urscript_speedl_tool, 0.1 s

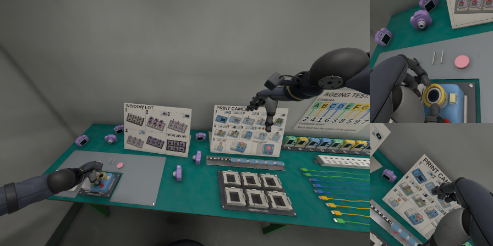R 262 270 347, 0 100 0, -11 0 99, 96, tips 15 -12 123, 21 106 124, 4 106 125, -13 107 122, -28 104 102. L -413 593 292, 11 99 5, 43 0 -90, 20, tips 17 -22 107, 17 -69 108, 6 -45 63, -10 -42 56, -22 -42 51. Base. Camera 657, 0 65 76, 100 0 0

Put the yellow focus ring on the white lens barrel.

speedl(in_tool([0.000, 0.000, 0.000, 0.00, 0.00, 0.00]), a=5) # right
rq_move(0) # right
set_thumb([0.000, 0.000, 0.000]) # right
set_index([0.000, 0.000, 0.000]) # right
set_middle([0.000, 0.000, 0.000]) # right
set_ring([0.000, 0.000, 0.000]) # right
set_little([0.000, 0.000, 0.000]) # right
speedl(in_tool([-0.004, 0.000, 0.035, 0.00, 0.00, 0.00]), a=5) # left
rq_move(244) # left
set_thumb([0.000, 0.000, 0.000]) # left
set_index([0.000, 0.000, 0.000]) # left
set_middle([0.000, 0.000, 0.000]) # left
set_ring([0.000, 0.000, 0.000]) # left
set_little([0.000, 0.000, 0.000]) # left
set_base([0.000, 0.000, 0.00])
